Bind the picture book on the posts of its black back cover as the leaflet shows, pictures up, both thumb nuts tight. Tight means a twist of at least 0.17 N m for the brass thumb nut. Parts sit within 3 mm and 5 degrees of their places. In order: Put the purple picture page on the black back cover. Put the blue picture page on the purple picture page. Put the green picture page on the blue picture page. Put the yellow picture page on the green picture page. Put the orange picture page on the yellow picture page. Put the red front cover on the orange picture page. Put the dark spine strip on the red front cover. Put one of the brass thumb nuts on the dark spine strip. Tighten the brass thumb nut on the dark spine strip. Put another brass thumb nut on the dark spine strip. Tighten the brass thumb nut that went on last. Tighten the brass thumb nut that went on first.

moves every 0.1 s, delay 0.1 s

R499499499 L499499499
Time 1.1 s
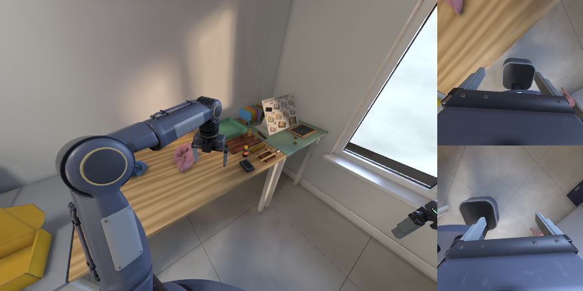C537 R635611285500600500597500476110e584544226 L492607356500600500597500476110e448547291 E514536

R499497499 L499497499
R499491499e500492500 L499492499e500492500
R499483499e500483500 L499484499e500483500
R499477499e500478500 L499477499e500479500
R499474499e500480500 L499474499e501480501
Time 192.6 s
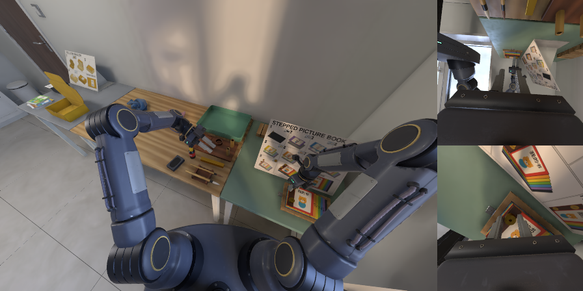C551 R595680321500600500586500552031e593553281 L494642355578550462544500590024e432567315 E504550

R500500499500445500500
R500500499500445500500
R500499499500445500500
R499499499500444500500
R499499499500445500500
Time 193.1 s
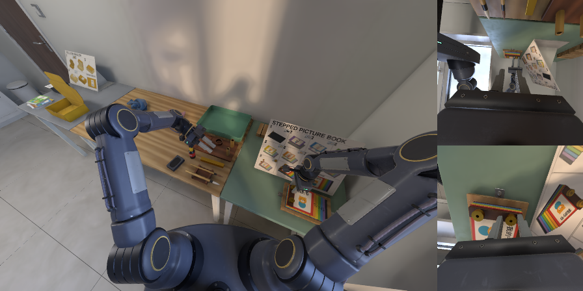C551 R595680321500600500496500600031e601556277 L494642355578550462544500590024e432567315 E504550

R500500499500445500500
R500500499500445500500
R500499500500445500500
R499499500500448500469
R499499499500468500500
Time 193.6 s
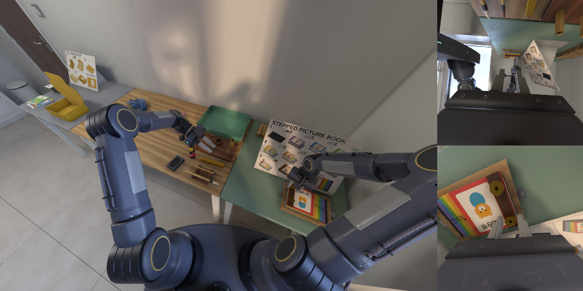C551 R595679321500600500411501547031e607560273 L494642355578550462544500590024e432567315 E504550

R500499499500489500500
R500500499
hold
hold
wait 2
R499500499500524500500
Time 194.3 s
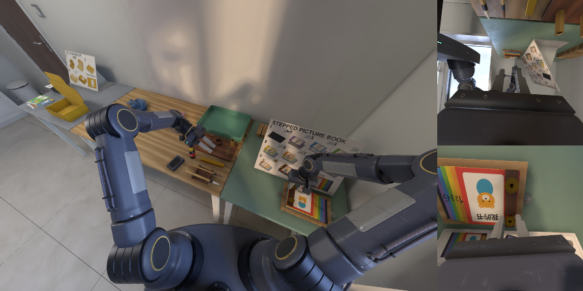C551 R595679321500600500404501529023e607560273 L494642355578550462544500590024e432567315 E504550

R499500499501547501500
R499500499501555500500
R500500499500555500500
R500500499500555500500
R500500498500555500500
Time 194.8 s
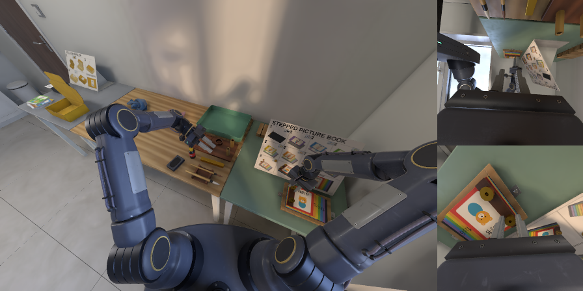C551 R595680321500600500462500592023e601557276 L494642355578550462544500590024e432567315 E504550

R500500498500556500500
R500500498500555500500
R500500498500555500500
R500500498500555500500
R500500498500555500500
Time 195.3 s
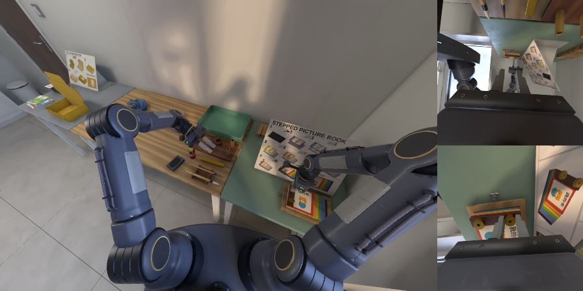C551 R595680321500600500562500578023e594554280 L494642354578550462544500590024e432567315 E504550

R500500498500555500500
R500500498500555500500
R500500498500555501500
R499500498500556501500
R499500498499555500500
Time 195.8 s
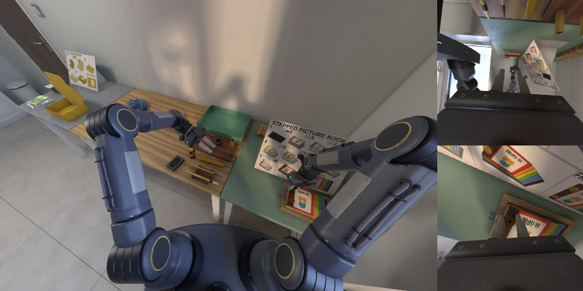C551 R595680321500600501599500483023e587552285 L494642354578550462544500590024e432567315 E504550

R499500498499555500500
R499500498500555501500
R499500498500555501500
R498500498500555500500
R498500498500555500500
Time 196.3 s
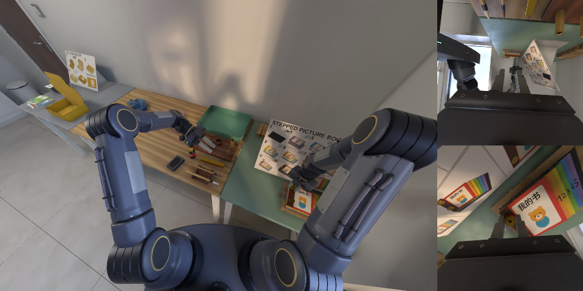C551 R596680321500600501533500406023e577551290 L494642354578550462544500590024e432567315 E504550

R498500498500553501500
R498500499500539501500
R498500499500525501500
R499500499500519501500
R499500499500519500500
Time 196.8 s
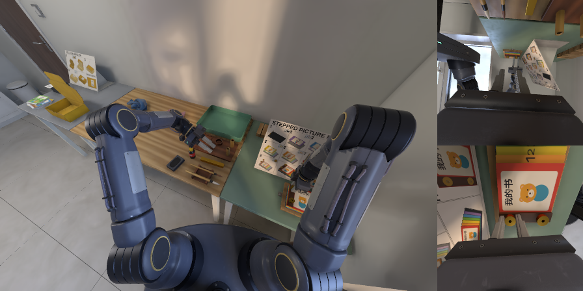C551 R596680321500600500460500408023e571552293 L494642354578550462544500590024e432567315 E504550

R499500499500519500500
R499500499500518500500
R499500499500518500500
R499500499500519500500
R499500499500519500500
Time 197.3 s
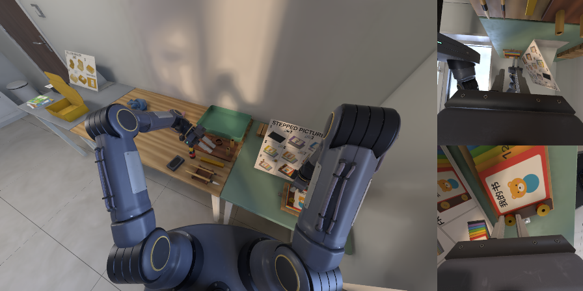C551 R596680321500600500431500428023e567552295 L494642355578550462544500590024e432567315 E504550

R500499499500492500500
hold
hold
hold
hold
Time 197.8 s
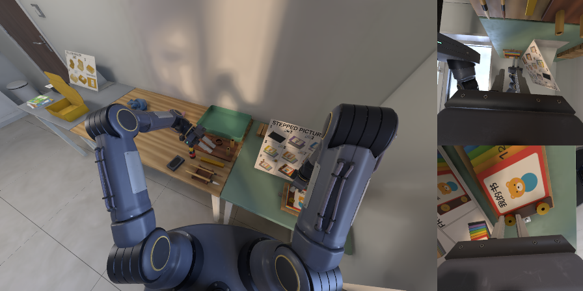C551 R596680321500600500433500426023e568552295 L494642354578550462544500590024e432567315 E504550

R500499499500500500510
R500499499500500500508
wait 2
R500500499500487500500 L505501497500500500476
R500500499500464500500 L514503493
R500499499500449500500 L528507486
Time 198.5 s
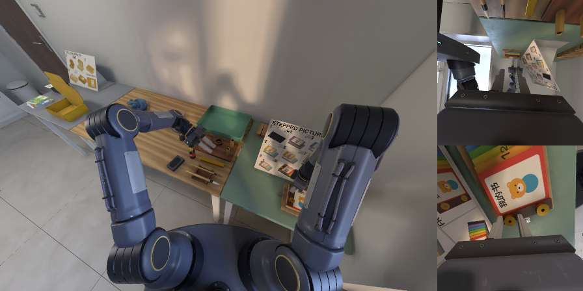C551 R596680321500600500446500416031e571552294 L496643354578550462544500590022e433567315 E504550

R500499500500445500500 L542510480500499499500
R500499500500445500500 L552513476
R500499499500445500500 L556514474
R500500499500444500500 L558515473500499500500
R500500499500445500500 L557515474
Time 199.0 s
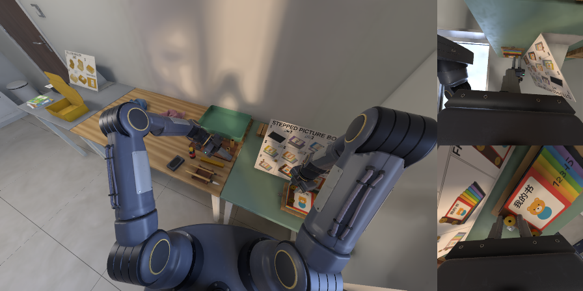C551 R596680321500600500547500412031e580551288 L522650342578549462543500590000e444568318 E504550

R499499499500445500500 L557515474500499499500
R499499499500445500500 L557514474
R499499499500444500500 L558514473500499499500
R500499499500444500500 L559514473500498499500
R500499499500445500500 L557514474
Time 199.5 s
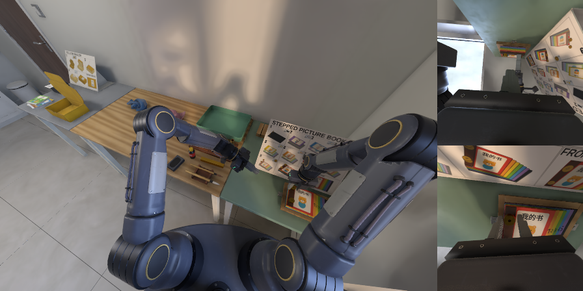C551 R595680321500600500600500498031e589552283 L554658328579548463542500591000e462575323 E504550

R499499499500445500500 L556514474500499499500
R499499500500444500500 L551515477500499499500
R499499499500444500500 L540516482
R499499499500444500500 L531517486
R499499499500444500500 L525519489
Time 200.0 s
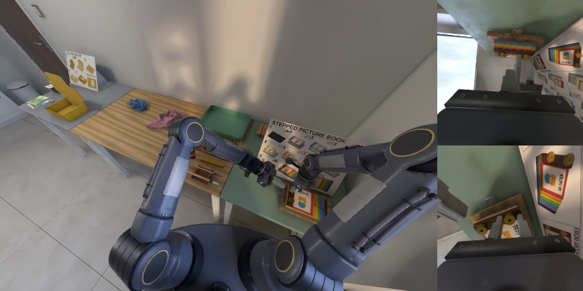C551 R595680321500600500550500587031e597555279 L581667316580547464541500591000e480586324 E504550

R499500499500444500500 L520521491
R499500499500444500500 L517520492
R499499499500444500500 L512516494
R499499500501444500500 L505510497
R499499499501458500469 L500505499
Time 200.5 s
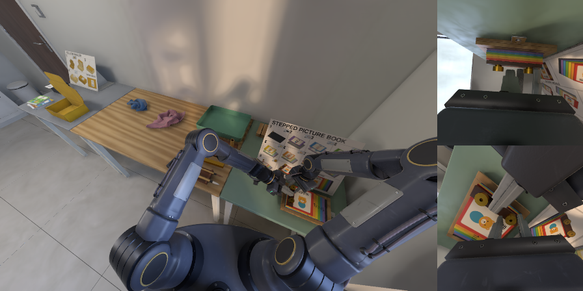C551 R595680321500600500447500585031e603558275 L590678311580547464541500591000e487596324 E504550

R499499499500481500500 L499502499
R499499500500495500500
hold
R499499499
hold
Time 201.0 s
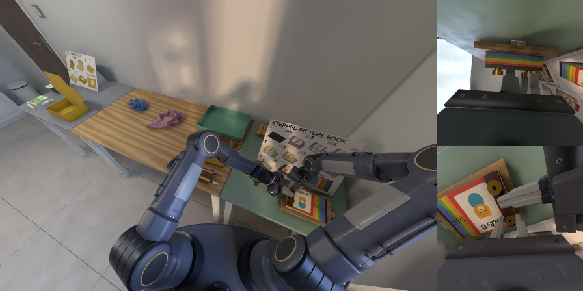C551 R595680321500600500426500567024e605559274 L591679312581547464541500591000e487597324 E504550

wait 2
L499502499
L499505499
L498508499
L498509499
L498511499
